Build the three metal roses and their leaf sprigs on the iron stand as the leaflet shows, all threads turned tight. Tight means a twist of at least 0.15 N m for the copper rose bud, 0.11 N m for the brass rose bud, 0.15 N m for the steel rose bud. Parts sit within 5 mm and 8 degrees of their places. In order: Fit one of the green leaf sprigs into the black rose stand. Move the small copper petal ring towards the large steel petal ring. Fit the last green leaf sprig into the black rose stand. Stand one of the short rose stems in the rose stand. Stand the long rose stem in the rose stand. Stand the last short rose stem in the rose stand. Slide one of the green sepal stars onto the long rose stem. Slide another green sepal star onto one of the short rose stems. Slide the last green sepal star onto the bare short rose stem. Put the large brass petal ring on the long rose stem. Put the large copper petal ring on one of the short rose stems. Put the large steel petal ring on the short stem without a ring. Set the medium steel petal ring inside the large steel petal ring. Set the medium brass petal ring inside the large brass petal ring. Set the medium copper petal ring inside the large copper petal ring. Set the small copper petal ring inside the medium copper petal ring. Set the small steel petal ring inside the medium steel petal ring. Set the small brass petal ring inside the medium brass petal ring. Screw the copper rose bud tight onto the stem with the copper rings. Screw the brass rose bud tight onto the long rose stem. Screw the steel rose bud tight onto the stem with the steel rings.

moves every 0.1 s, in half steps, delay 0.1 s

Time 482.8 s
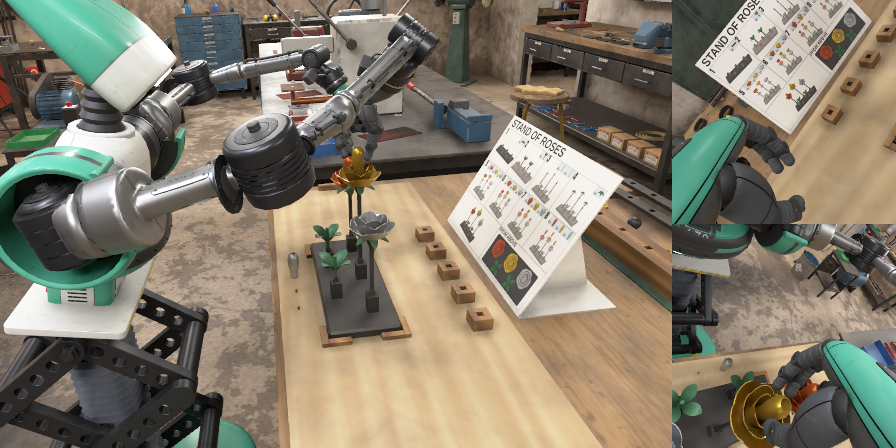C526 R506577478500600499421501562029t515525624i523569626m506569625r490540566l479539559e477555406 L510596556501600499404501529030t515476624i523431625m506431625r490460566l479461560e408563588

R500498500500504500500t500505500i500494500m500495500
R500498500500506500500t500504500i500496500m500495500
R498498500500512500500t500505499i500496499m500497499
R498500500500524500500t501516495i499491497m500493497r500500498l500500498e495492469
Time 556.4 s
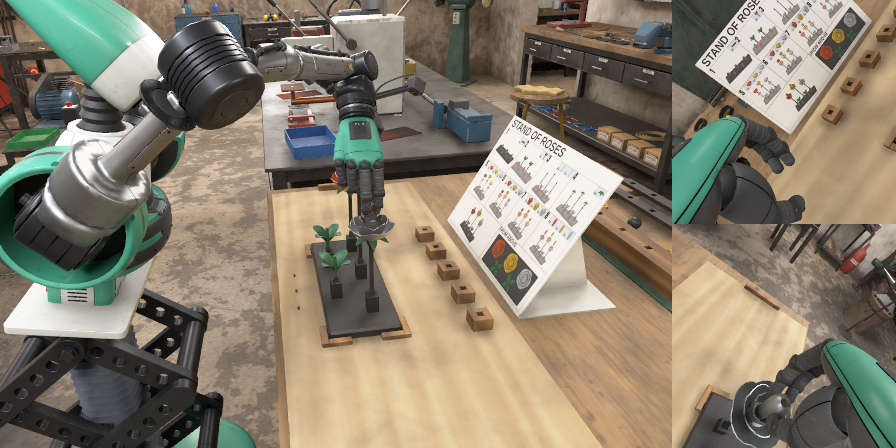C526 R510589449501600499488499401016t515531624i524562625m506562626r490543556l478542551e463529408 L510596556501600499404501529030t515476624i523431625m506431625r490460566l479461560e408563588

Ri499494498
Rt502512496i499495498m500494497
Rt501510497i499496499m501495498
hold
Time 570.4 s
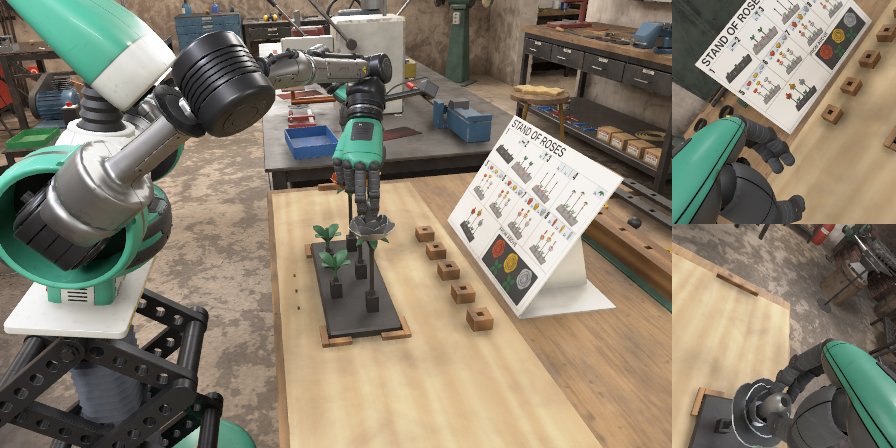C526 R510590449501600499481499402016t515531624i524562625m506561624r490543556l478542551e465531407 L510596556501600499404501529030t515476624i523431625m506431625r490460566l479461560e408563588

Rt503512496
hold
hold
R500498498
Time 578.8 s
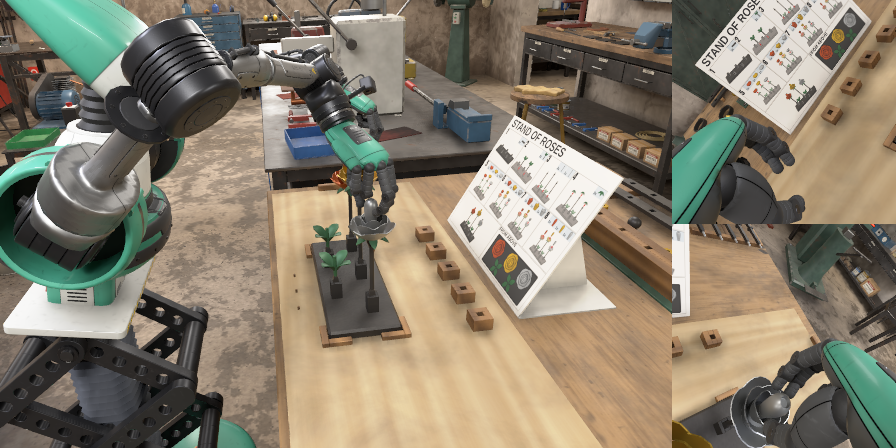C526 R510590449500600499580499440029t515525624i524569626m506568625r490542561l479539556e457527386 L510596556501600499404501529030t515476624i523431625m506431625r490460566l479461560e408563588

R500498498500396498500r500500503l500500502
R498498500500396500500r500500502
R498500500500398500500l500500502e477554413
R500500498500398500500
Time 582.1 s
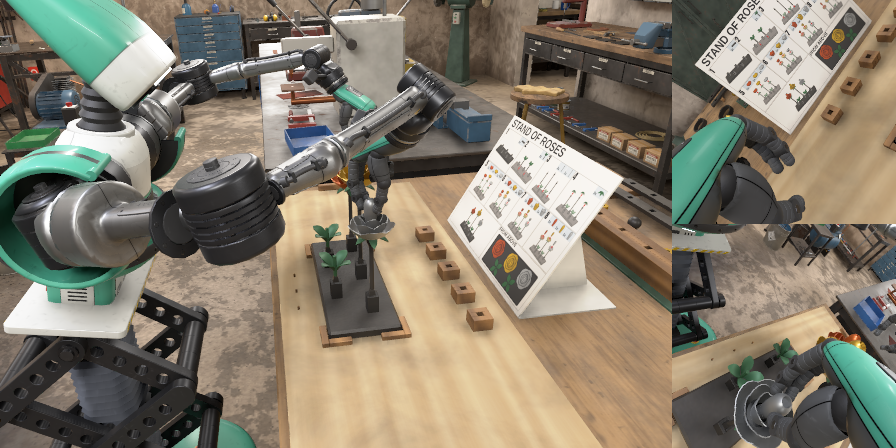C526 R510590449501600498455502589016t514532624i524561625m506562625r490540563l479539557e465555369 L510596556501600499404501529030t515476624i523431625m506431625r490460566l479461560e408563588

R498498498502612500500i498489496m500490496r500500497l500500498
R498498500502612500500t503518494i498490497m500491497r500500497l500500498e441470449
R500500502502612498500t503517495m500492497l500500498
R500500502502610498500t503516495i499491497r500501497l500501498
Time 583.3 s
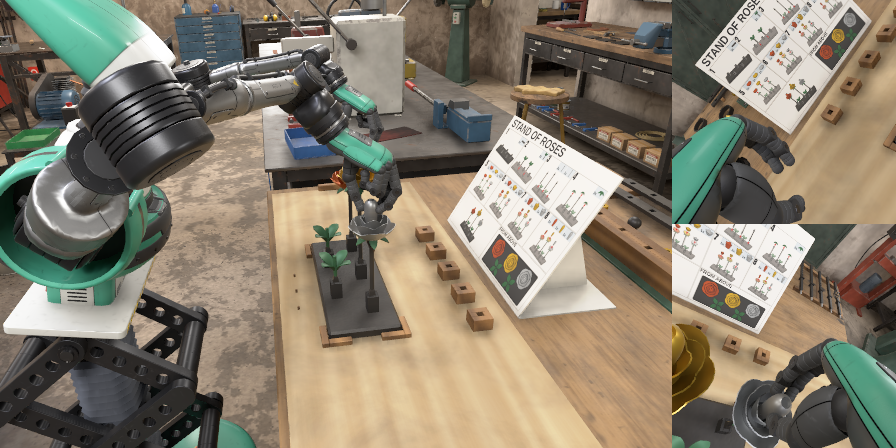C526 R510590449500600501595500468016t515531624i524561626m506562625r490543556l478541551e456530379 L510596556501600499404501529030t515476624i523431625m506431625r490460566l479461560e408563588

R500500500496612502500e524472611
R498500500498612502500t502512497m500495498e518480607
R498500500498614500500
R498500498500614500500
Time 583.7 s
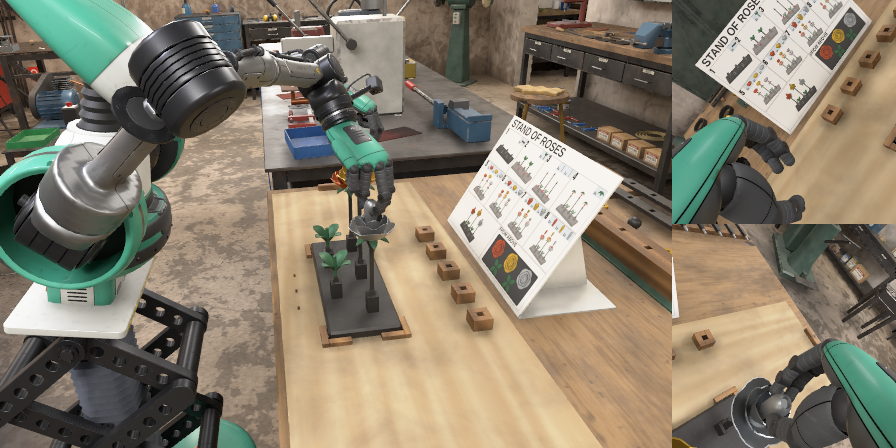C526 R510590449501600500543499410017t515531624i524561626m506562625r490543556l478541551e461527399 L510596556501600499404501529030t515476624i523431625m506431625r490460566l479461560e408563588

R500500500500596502500i499494498e522520559
R500500500500554502500
hold
Rt503511497
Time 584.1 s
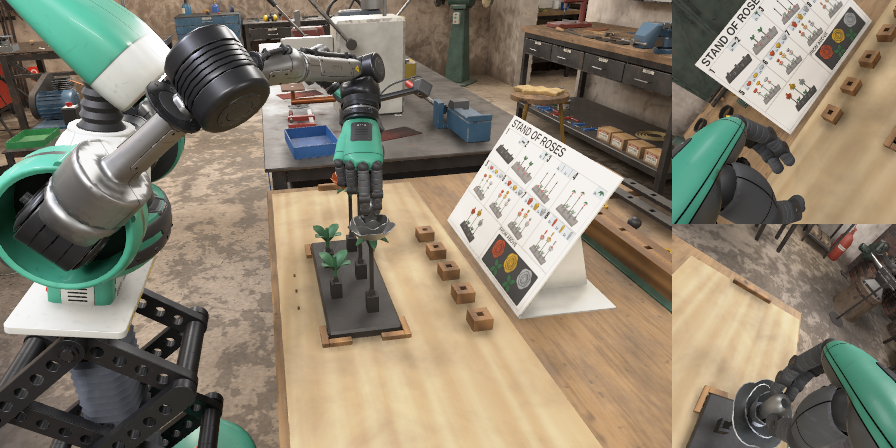C526 R510590449501600499490499400017t515530624i524561626m506562625r490543556l478541551e464529407 L510596556501600499404501529030t515476624i523431625m506431625r490460566l479461560e408563588

hold
Rt501507498i499496499m500497499
R500500500500498500500t499501500i500499500m500499500
R500500500500494500500t499499500i500501500m500501500
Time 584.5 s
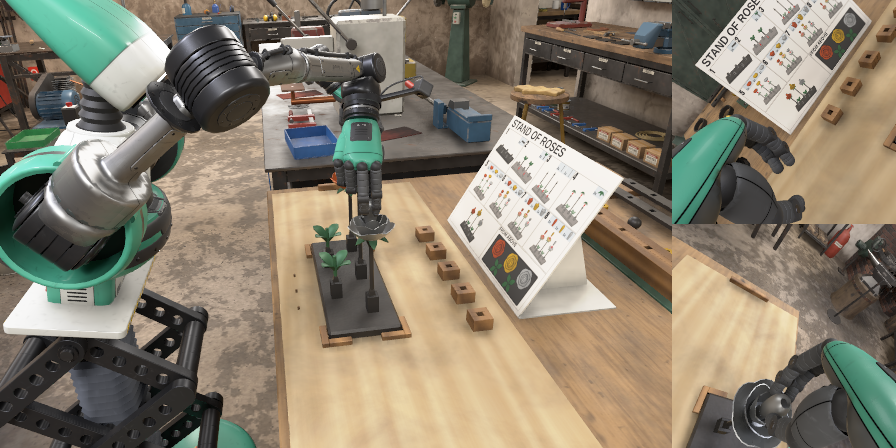C526 R510590449501600499491499400017t515530624i524562626m506562625r490543556l478541551e464529407 L510596556501600499404501529030t515476624i523431625m506431625r490460566l479461560e408563588

R498500500500486500500t500499500i500502500m500502500
R498500498500468500500t500499500i500502500m500503500
R500498498500436500500t500498500i500503500m500503500
R500498500500408500500t500495500i500506500m500504500r500498502l500499502e476482443
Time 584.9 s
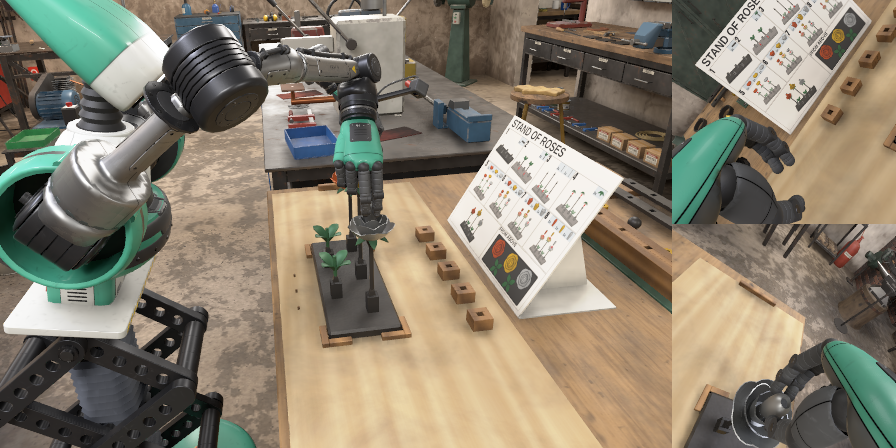C526 R510590449500600499507499400022t515528625i524564626m506565625r490543556l478541551e462528403 L510596556501600499404501529030t515476624i523431625m506431625r490460566l479461560e408563588

R500498500500394498500t500497500r500499504l501497503
R500498500500390498500i499503500m500502500r500497504l501498505
R500498500500390500500r500499505e472506406
R498500500498392500500r500500504l500500503
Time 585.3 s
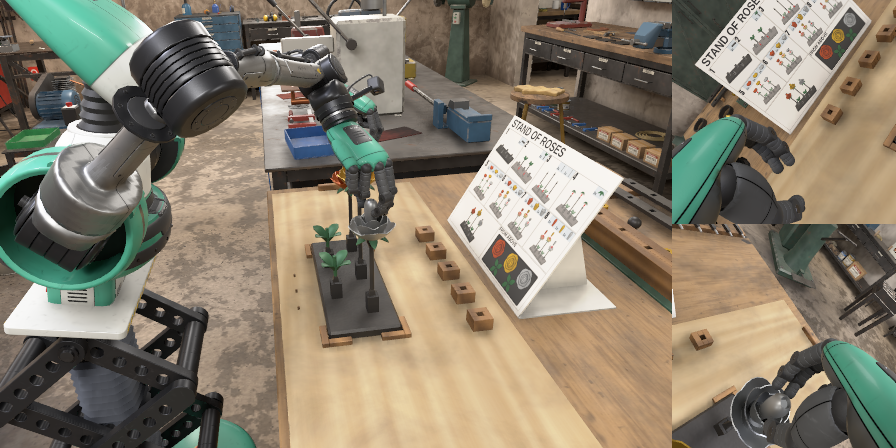C526 R510590449500600499574499432030t515525625i524569626m506568625r490540560l479539555e457527386 L510595556501600499404501529030t515476624i523431625m506431625r490460566l479461560e408563588

R498498500500392498500r500500504
R500498500500392500500r500500502l500500502e475546401
R500500498500392500500r500500502
R500500498500392500500l500500502
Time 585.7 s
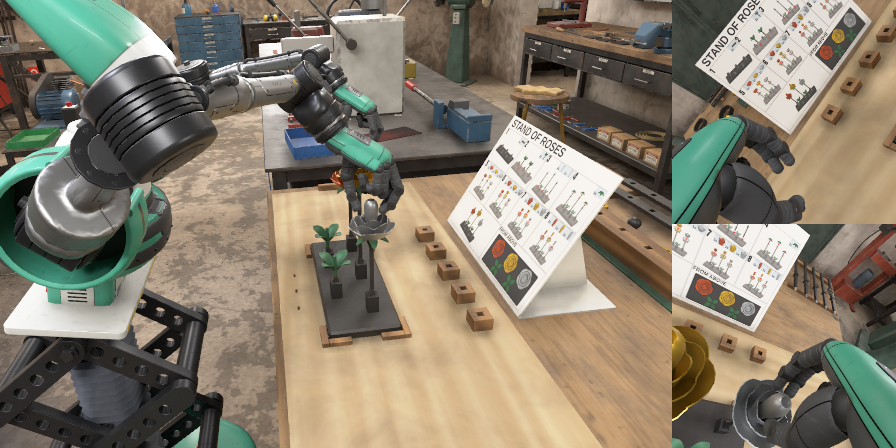C526 R510590449500600498600500503030t515525625i523569626m506568625r490540564l478539558e453536367 L510595556501600499404501529030t515476624i523431625m506431625r490460566l479461560e408563588

R500502498502392500500r500500501e487564438
R502500498502392500500
R502498498502394500500
R502498498502396502500
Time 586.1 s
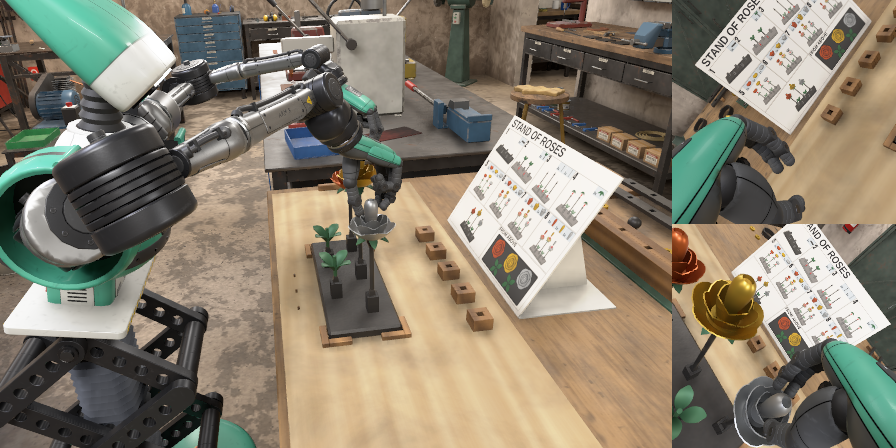C526 R510590449501600498569501572030t515525625i523569626m506569625r490540566l478539560e452548357 L510596556501600499404501529030t515476624i523431625m506431625r490460566l479461560e408563588

R502500500500396502500e536538516
R500502500500392502500
R500500502500390502500e553520550
R500500502500390504500
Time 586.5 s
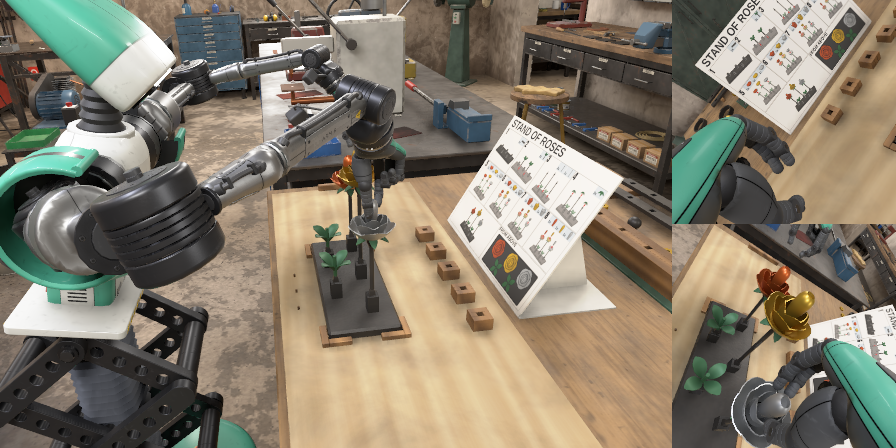C526 R510590449502600498501502600030t515525625i523569626m506569625r490540566l478539560e461554363 L510596556501600499404501529030t515476624i523431625m506431625r490460566l479461560e408563588

R500498502500390504500
R498502502500404504500e552512578
R498500502500442504500
R498500500
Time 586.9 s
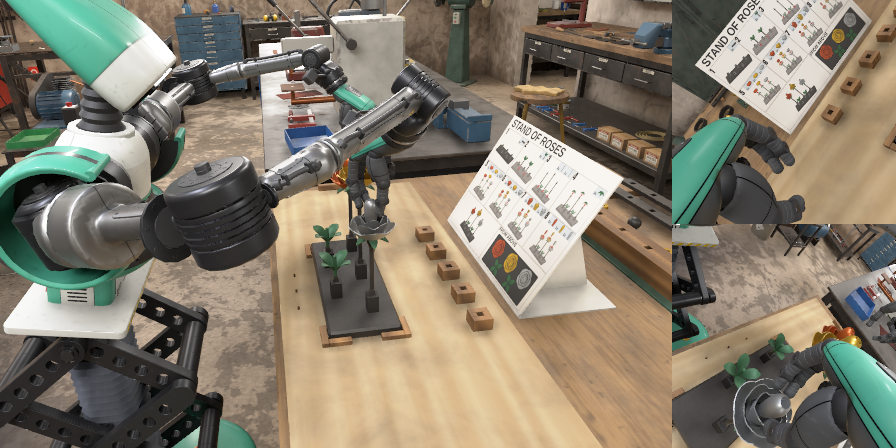C526 R510590449501600499436501576030t515525625i523569626m506569625r490540566l478539560e470557377 L510596556501600499404501529030t515476624i523431625m506431625r490460566l479461560e408563588

hold
hold
R500500500500500500500
Rt500502500i500497500m500499500
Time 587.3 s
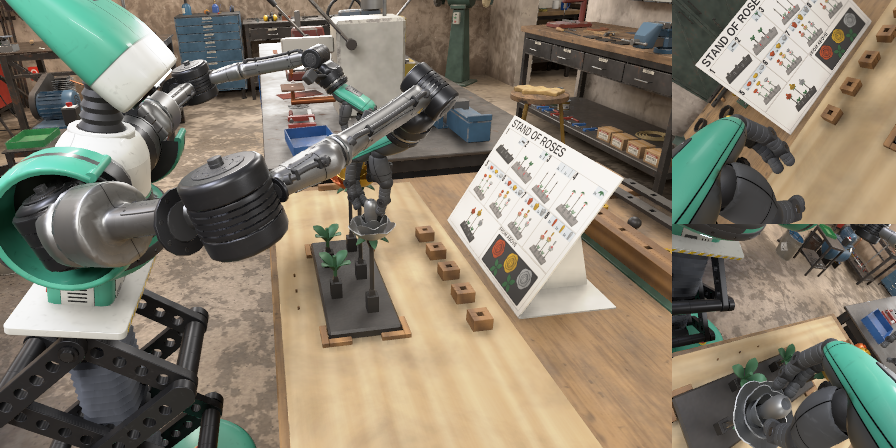C526 R510590449500600499433501574030t515525625i523569626m506569625r490540566l478539560e470557377 L510595556501600499404501529030t515476624i523431625m506431625r490460566l479461560e408563588

Rt500506500i500493500m500495500
R500498500500502500500t500506500
R500498500500504500500t500506500i500494500m500495500
R500498500500506500500t500503499i500497499m500499500
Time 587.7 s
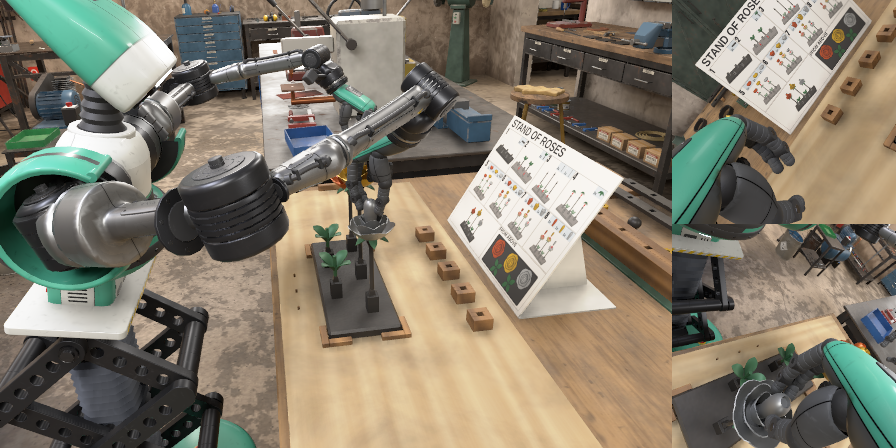C526 R510590449500600499434501575020t515529625i524563626m506564625r490540566l478539560e470557377 L510596556501600499404501529030t515476624i523431625m506431625r490460566l479461560e408563588

R500500500500510500500t501509497i499495498m500497498r500500498l501501498
R498500500500516500500t501514495i499493497m500495497r500500497
R498498498500540500500r500500497l501501497e478494463
R498498498500568500500t502515496i499492498m500494498r500500497
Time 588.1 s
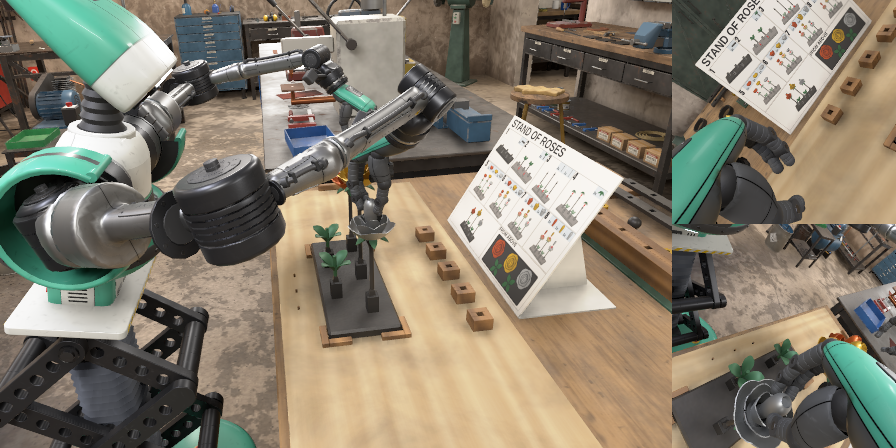C526 R510590449500600499445501584017t514531624i524562625m506563624r490541563l479540557e468556373 L510596556501600499404501529030t515476624i523431625m506431625r490460566l479461560e408563588

R498498498502586500500t503518494i498491497m500493497r500500497l500500498
R498498500502590498500t504521492i498489496m499491496r500500497l500500498e447486436
R500498500502592498500t504522492i498488496m499490496r500500497l500500498
R500498502502592500500l500501498
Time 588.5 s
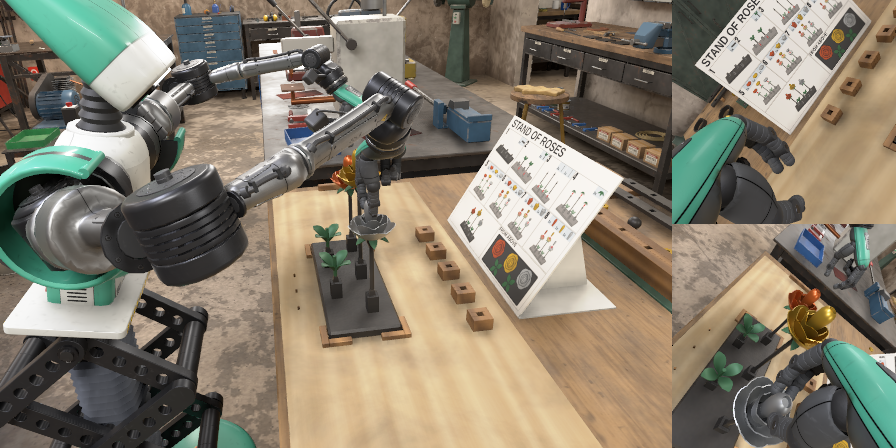C526 R510591449500600499505501600016t514532624i524562625m506563624r490540560l479540555e459554361 L510596556501600499404501529030t515476624i523431625m506431625r490460566l479461560e408563588

R498498502502592500500r500501497l500501498e459472471
R498498500500590500500t505520493i498489496m500492497l500501498
R500496500500566498500
Rt504519493r499501499l500501498
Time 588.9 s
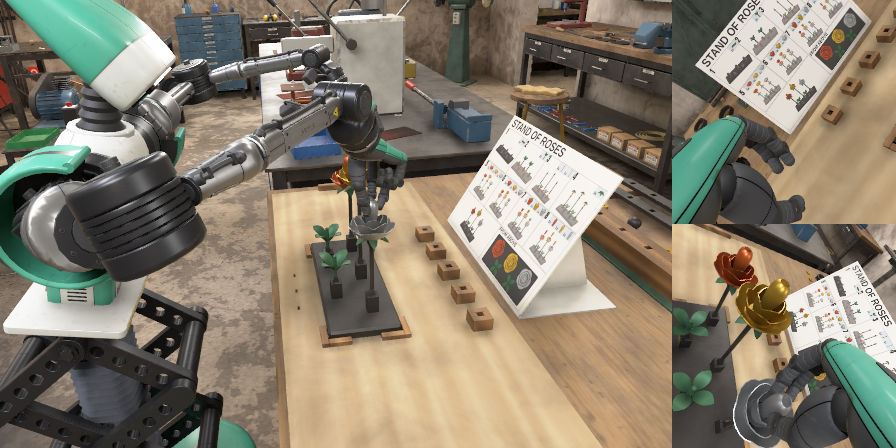C526 R510590449500600499560501580016t514532624i524562625m506562624r490541557l478541552e452548357 L510595556501600499404501529030t515476624i523431625m506431625r490460566l479461560e408563588

hold
R500498500500500500500
hold
Rt504519493r500501500
R500498500500504500500t506530487i497484494m500487494
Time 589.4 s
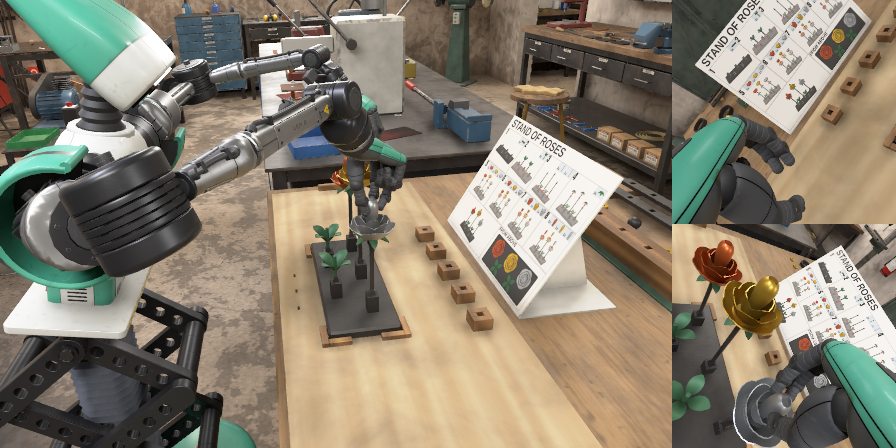C526 R510591449501600499562500578016t514532624i524562625m506562624r490542556l478542551e452548357 L510596556501600499404501529030t515476624i523431625m506431625r490460566l479461560e408563588

R500498500500508500500t506534484i497482493m500485493
R498496500500514500500t506535484i497480492m499484493
R498496500500524500500e493482505
R498498500500550500500
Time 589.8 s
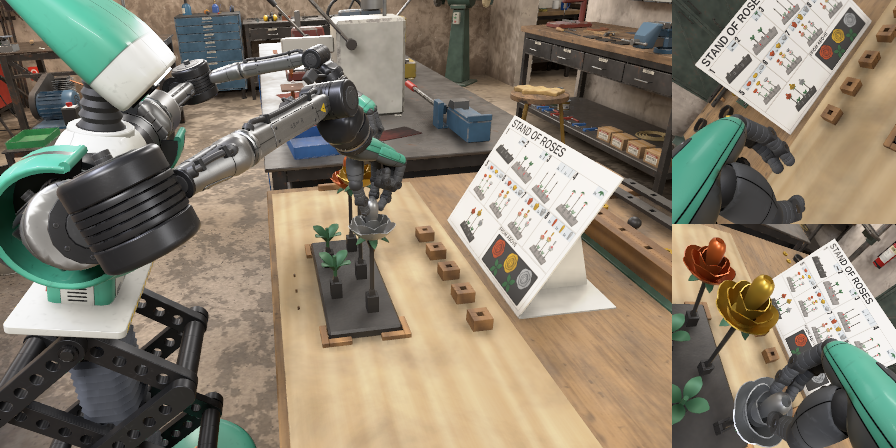C526 R510591449500600499570500572014t514533624i526561625m505562624r490543556l478542551e451546357 L510596556501600499404501529030t515476624i523431625m506431625r490460566l479461560e408563588

R498498502500580500500
R498498502500598500500e505440547
R500498502500604500500
R500498500500604500500t508534484i494480492e517436580
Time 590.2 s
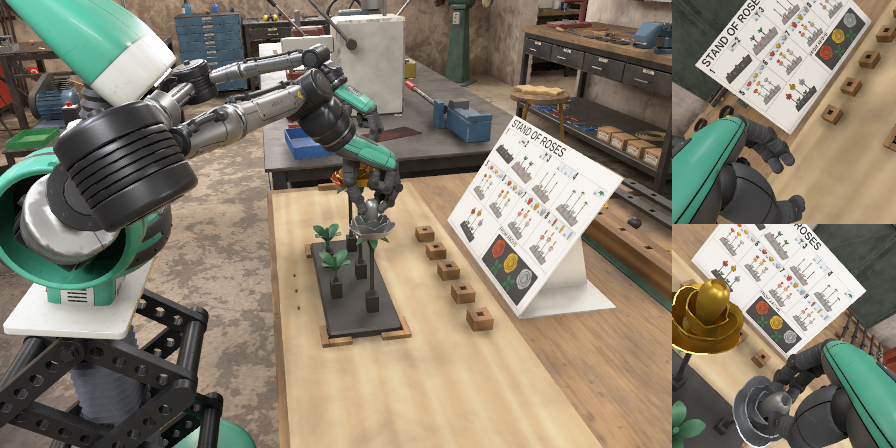C526 R510590449500600500599500517013t513533624i526561625m505561624r490543556l478542551e452536365 L510595556501600499404501529030t515476624i523431625m506431625r490460566l479461560e408563588

R502498500500604500500
R500498500498576500500
R500498500498536500500
Rt510534483i495479491
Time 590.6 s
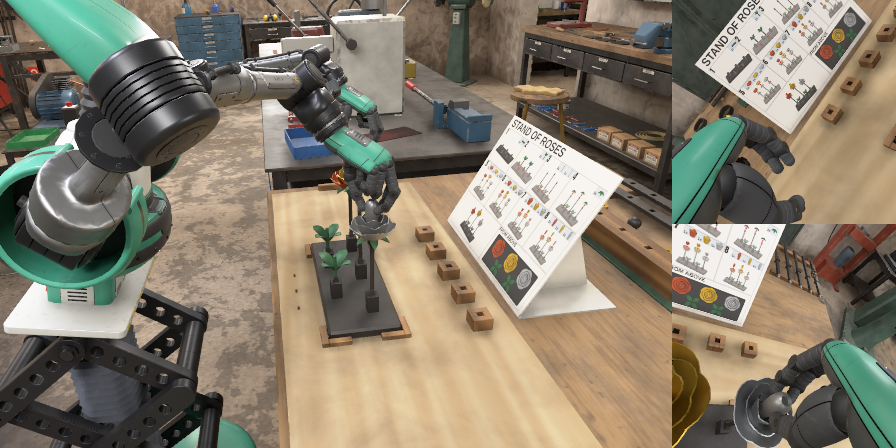C526 R510590449501600499594499466014t513533624i525561625m504561624r490543556l478542551e455529378 L510596557501600499404501529030t515476624i523431625m506431625r490460566l479461560e408563588

hold
hold
hold
R498498500500506500500
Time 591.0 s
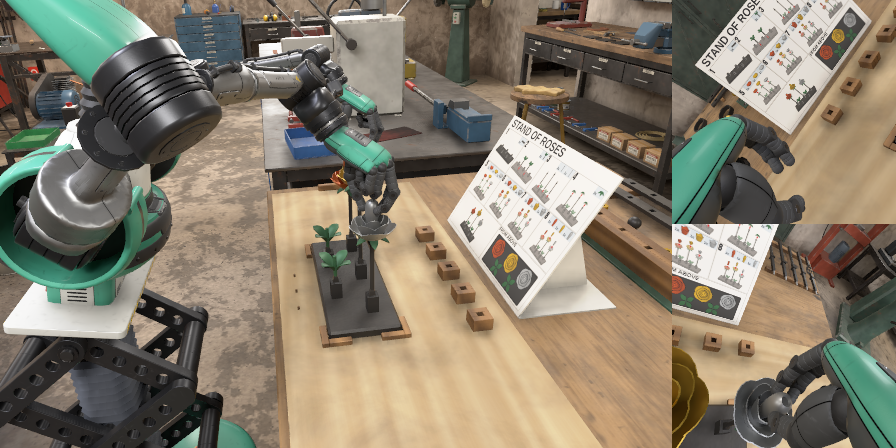C526 R510590449501600499594499465014t514533624i523562626m504561624r490543556l478542551e455529378 L510596556501600499404501529030t515476624i523431625m506431625r490460566l479461560e408563588

R498498500500510500500
R500498500500518500500
R500498500500528500500e503486528
R500498498500542502500
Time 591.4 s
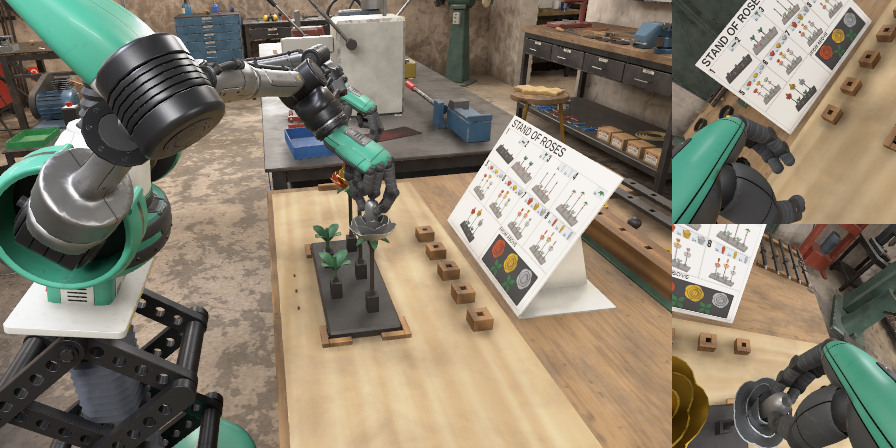C526 R510590449501600499589499454014t514533624i523562626m504561624r490543556l478542551e456527382 L510596556501600499404501529030t515476624i523431625m506431625r490460566l479461560e408563588

R500498498500554502500
R500498500500560500500
R498498500500558500500e510492553
R498498498500538500500
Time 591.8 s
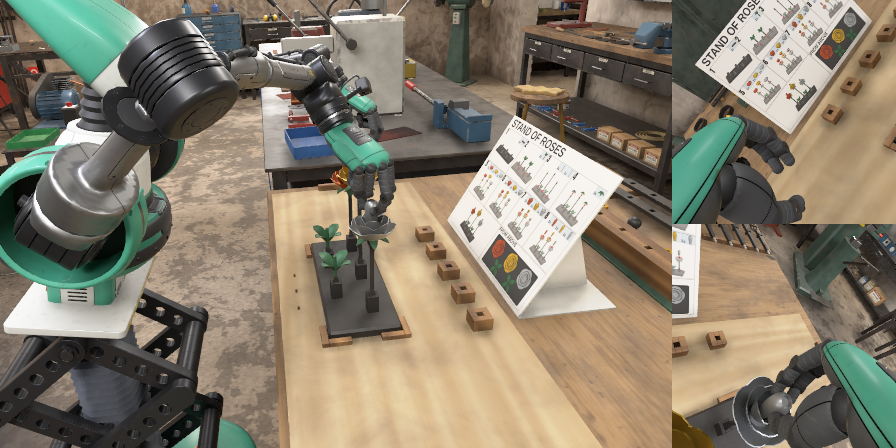C526 R510590449501600499565499424014t513533624i523562626m504561624r490543556l478542551e458525392 L510596556501600499404501529030t515476624i523431625m506431625r490460566l479461560e408563588

hold
hold
hold
R500498498500504500500
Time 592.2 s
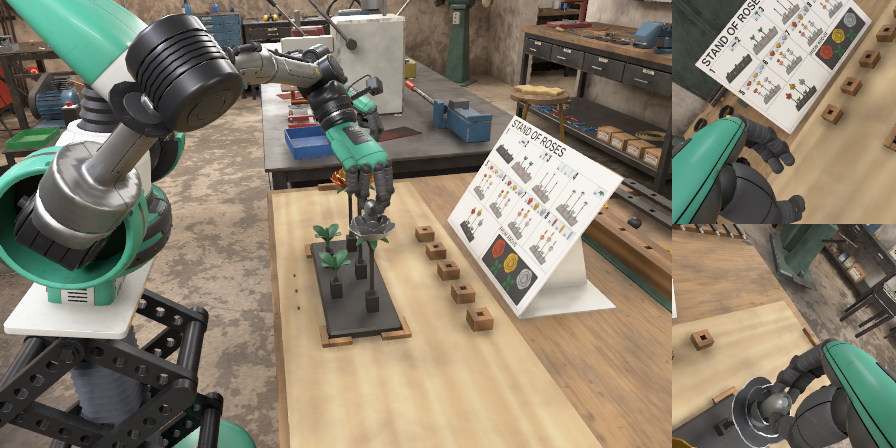C526 R510590449501600499560499420014t513533624i523562626m504561624r490543556l478542551e458525394 L510596556501600499404501529030t515476624i523431625m506431625r490460566l479461560e408563588

R500498500500510500500
R500498500500518500500
R498498498500528500500
R498498498500542502500t512535484
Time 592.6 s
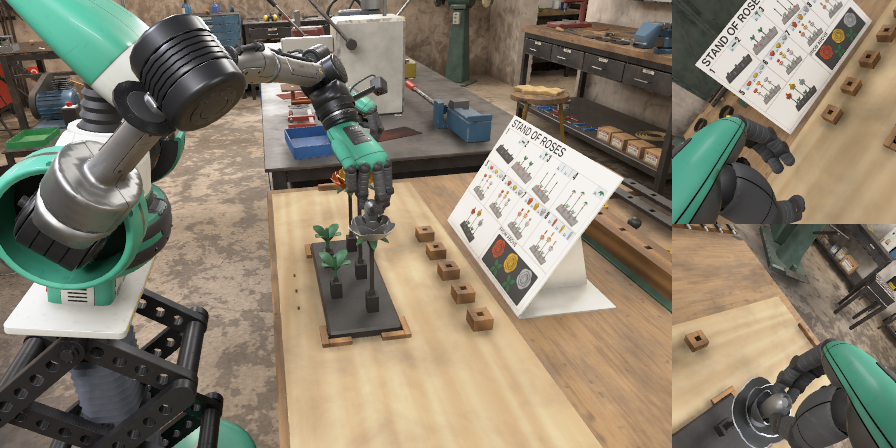C526 R510590449501600499550498413014t512533624i523562626m505561624r490543556l478542551e459525396 L510596556501600499404501529030t515476624i523431625m506431625r490460566l479461560e408563588

R498498498500554502500
R498498500500562500500e513508542
R498498498500558500500t514535483
R498498498500538500500
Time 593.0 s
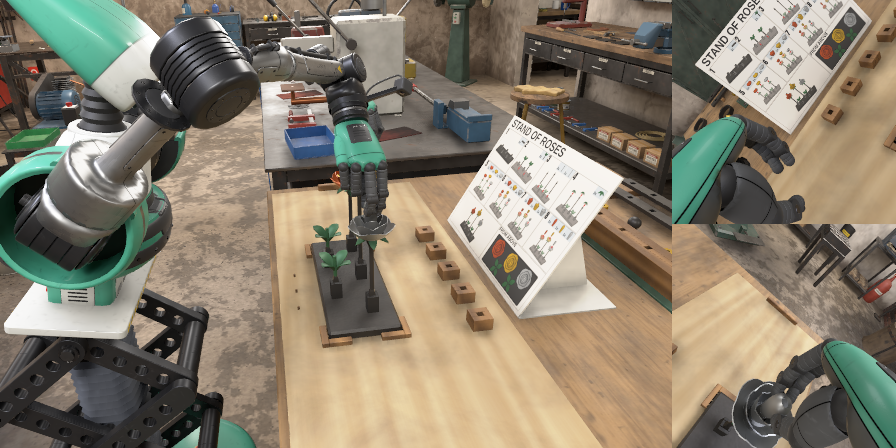C526 R510590449501600498513498401014t510532624i523561625m505561624r490543556l478542551e462527404 L510596556501600499404501529030t515476624i523431625m506431625r490460566l479461560e408563588

hold
hold
Rt517536482
Rt514528489i498484494m500489495
Rt505510497i499494498m500496498
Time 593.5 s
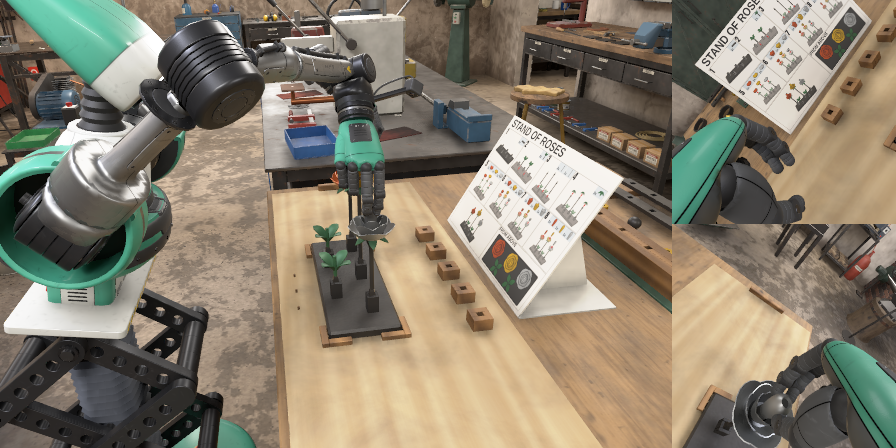C526 R510590449501600498507498400014t510532624i523561625m505561624r490543556l478542551e462528405 L510596556501600499404501529030t515476624i523431625m506431625r490460566l479461560e408563588

R498498498502496500500t500499500i500501500m500501500
R498498498502490500500t500499500
R498498500500478500500t500499500i499502500m500502500
R500500500500446500500t500499500i499502500m500503500e485486470
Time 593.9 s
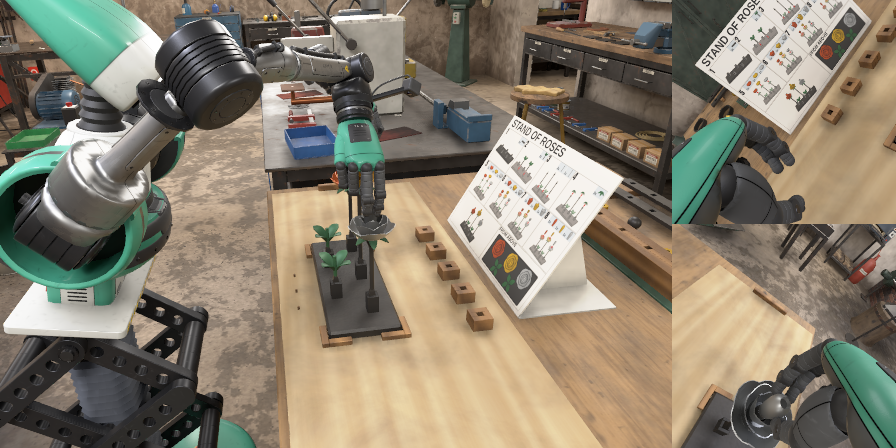C526 R510590449501600499514499401019t509529624i523563626m505562624r490543556l478542551e462527403 L510596556501600499404501529030t515476624i523431625m506431625r490460566l479461560e408563588

R500500500500412500500t501494500i500505500m500506501r500499501l500499501
R498498500500394500500t504494500i501506500m501505501r500498504
R498498500498398500500t505496500i501503500r500499503l501498505e475500417
R498498500498434498500t504500500i501501500m501501500r500499507l501499503
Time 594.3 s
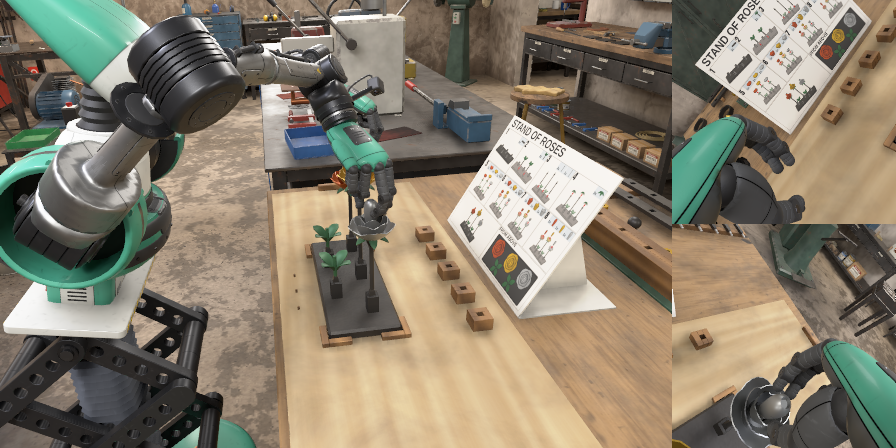C526 R510590449500600499573499431030t513524624i523569626m506568625r490541559l478541553e458526389 L510596556501600499404501529030t515476624i523431625m506431625r490460566l479461560e408563588

R500498500500472498500l501499505
Rr500499505l500499504
Rr500500502l500499504
Rt501502500i500496500m500497500r500500501
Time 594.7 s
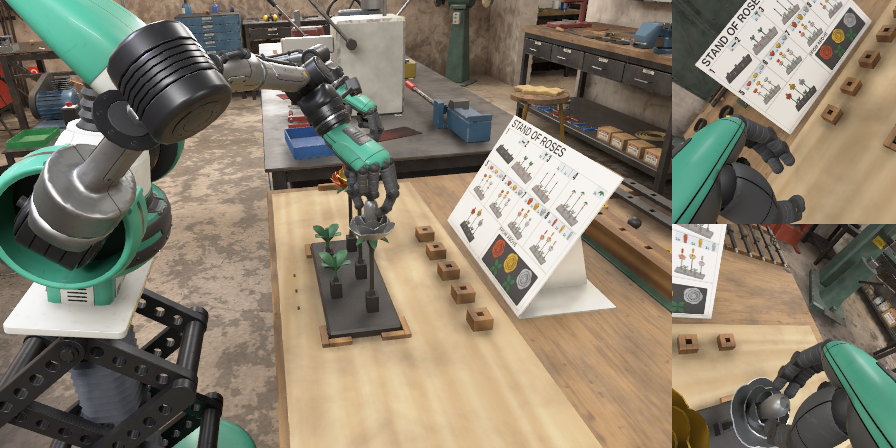C526 R510590449501600499581498441029t514525624i524569626m506568625r490540566l478539558e456526386 L510596556501600499404501529030t515476624i523431625m506431625r490460566l479461560e408563588

R500500498500502500500t501504500i500494500m500495500
Ri500494500m500495500
Rt500503501i500494500m500495500
R500500500500502500500t500503500i500494500m500495500
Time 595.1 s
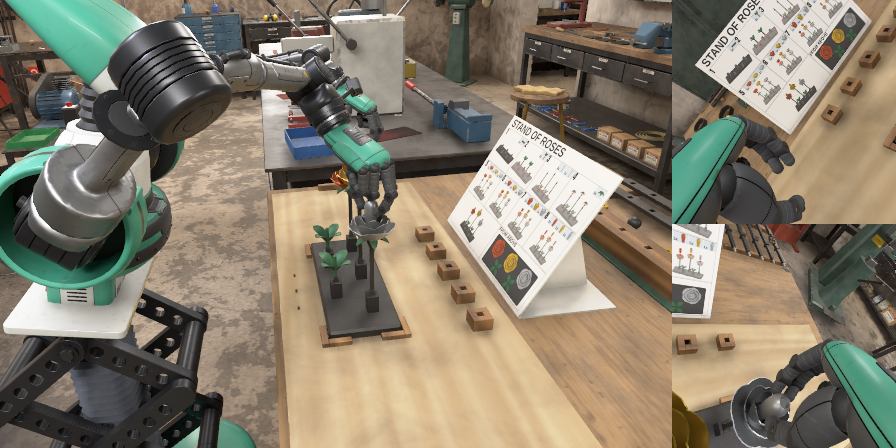C526 R510590449501600499580498440020t515528624i524562626m506563625r490540566l478539559e457526386 L510596556501600499404501529030t515476624i523431625m506431625r490460566l479461560e408563588

Rt500499500i500499499m500495500
R500500500t500503499i499497499m500500499
Rt501517495i498491497m500495497r500500499l501500499
R500498500500502500500t503528491i498486496m500490495r500500497l501501497
Rt503529490i498485495m500488495
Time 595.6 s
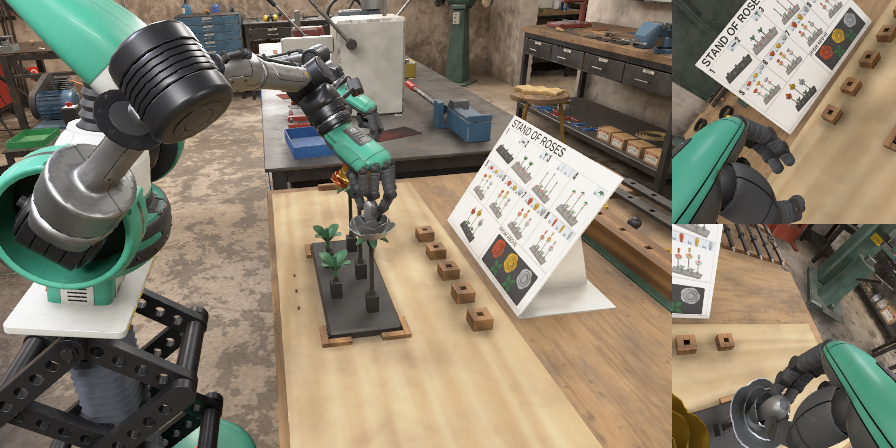C526 R510590449501600499580499439017t515529624i524560626m506560625r490540565l479539559e457526386 L510596556501600499404501529030t515476624i523431625m506431625r490460566l479461560e408563588

R498498500500504500500i497484494m499488494r500500497l501500497
R498498500500510500500m499487494r500500497l500500498
R498498502500520500500t504527489l500500498
R498498502500534500500r500500497l500501498
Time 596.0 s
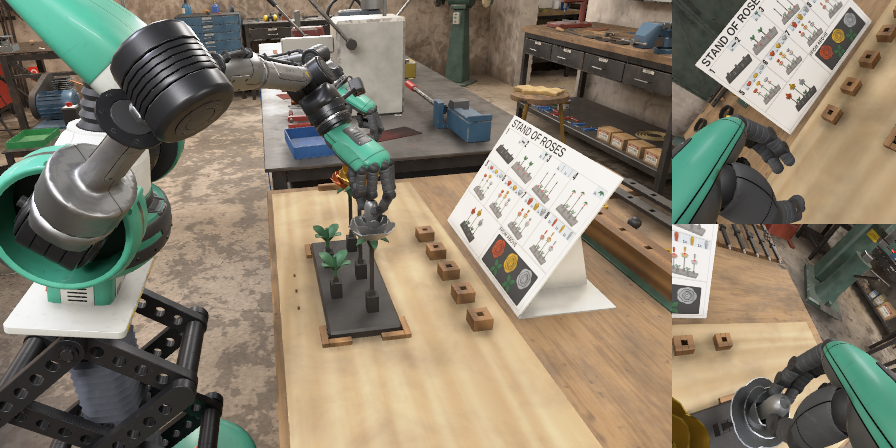C526 R510590449501600499576498435015t514530624i524560626m506560625r490540561l479540555e457526388 L510596556501600499404501529030t515476624i523431625m506431625r490460566l479461560e408563588

R500500500500546500500
R500498500500554500500t505528489r500501497l500501498e509496545
R498498500502558500500t508532487i496483493m499484493l500501498
R498498500502556500500t511535484i496482492m498482491r500501498
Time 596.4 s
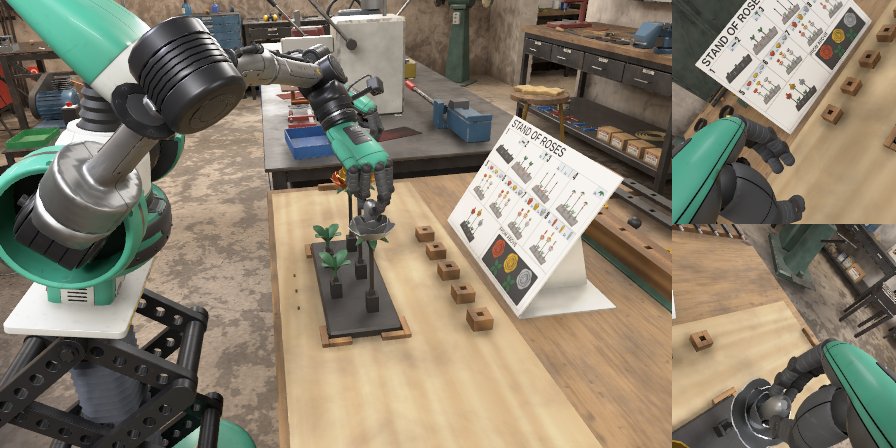C526 R510590449501600499551498414014t510531624i524558625m507561625r490541558l478541553e459525397 L510596556501600499404501529030t515476624i523431625m506431625r490460566l479461560e408563588

R498498498500548502500t514536483m498481490r500501499l500501499
R498498500500530502500r500501499
R498498500500512500500t516535484i495482492r500501499
hold
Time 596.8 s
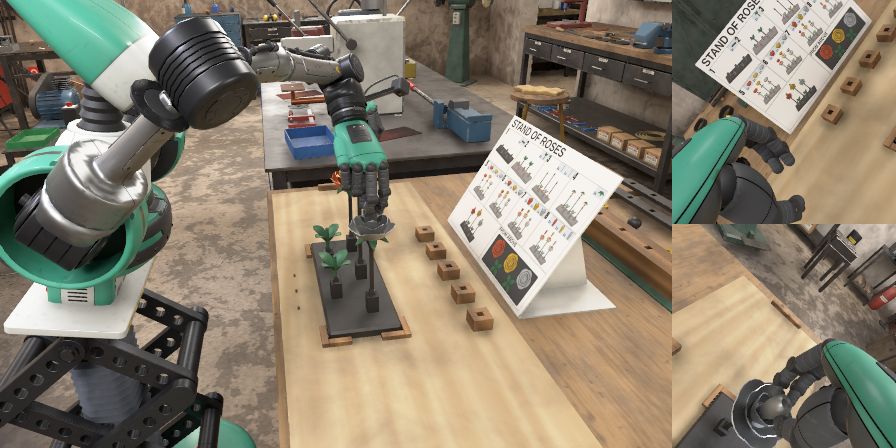C526 R510590449501600499525499403011t507533623i526557625m504559625r490542557l478542551e461527402 L510596556501600499404501529030t515476624i523431625m506431625r490460566l479461560e408563588

Rt518534484r499501499
Rt514526490i495486494m501487494
Rt505509498i497495498m501496498r501500500
Rt499499500i499500500m500501500r501499500
Rt500499500i500501500m500501500
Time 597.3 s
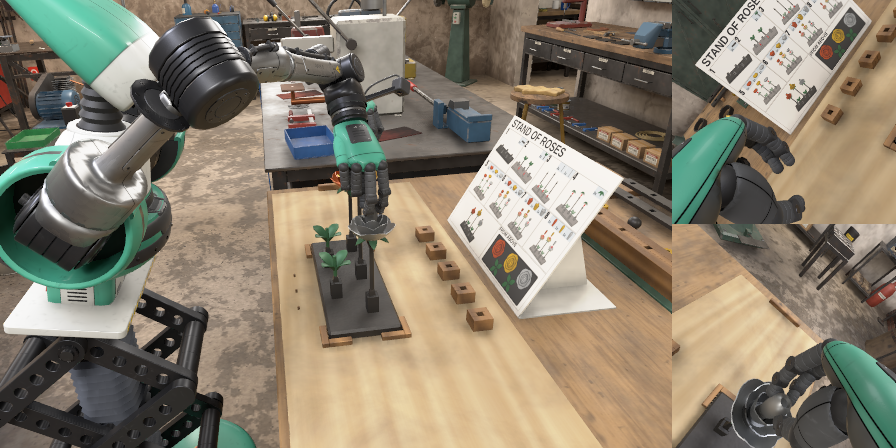C526 R510590449501600499525498403013t507532623i527558625m504560625r490542556l478542551e461527402 L510596556501600499404501529030t515476624i523431625m506431625r490460566l479461560e408563588

Rt500499500i500501500m499502500
Rt501499500i500502500m499502500
Rt502495500i500507499m500506500r500500502l500499501
Rt506492500i500511499m501507500r500499504l500500503
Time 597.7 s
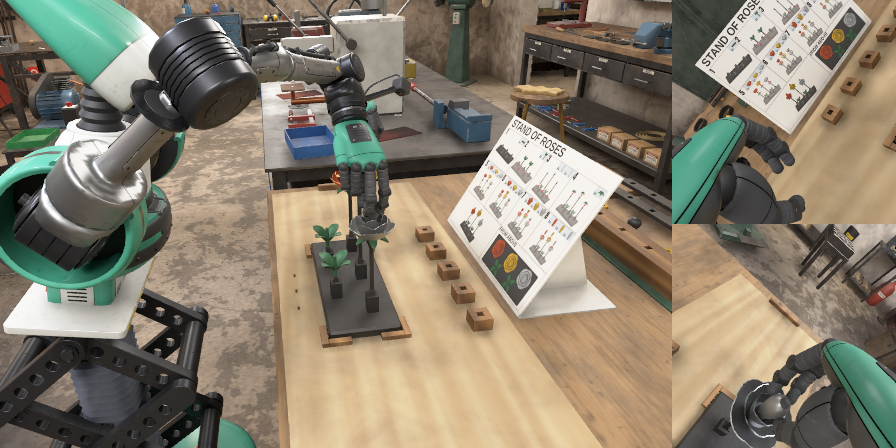C526 R510590449501600499525499403020t507529623i527562625m503563625r491542557l478542551e461527402 L510596556501600499404501529030t515476624i523431625m506431625r490460566l479461560e408563588

Rt506495501i498508500m502505501r499501505l500499504
Rt505498501i497503501r499499505l501497504
R498496500m502501500r500499505l501498504
R498480500t501501500l501499503
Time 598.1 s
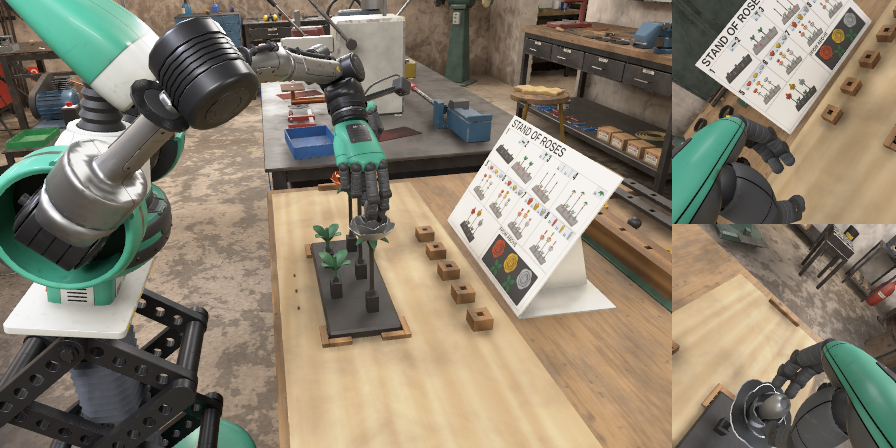C526 R510590449501600499525499403031t514523624i524570626m505569626r490541563l479539557e461527402 L510596556501600499404501529030t515476624i523431625m506431625r490460566l479461560e408563588

R498462498500498500500t501501500r500500502
R500452498500490500500r500500502l500500502e482482496
R501450494500480500500
R506458487500470500500
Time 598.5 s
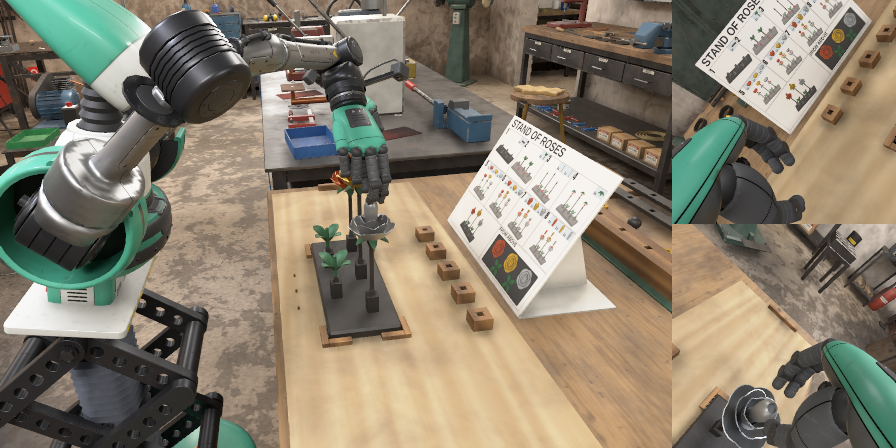C526 R510581448501600499531499405030t515524624i524570626m506569625r490540566l479539559e458524400 L510596556501600499404501529030t515476624i523431625m506431625r490460566l479461560e408563588

R509468477500464500500
R513482469500462500500
R516492464498462500500
R516502462500460500500e484506442
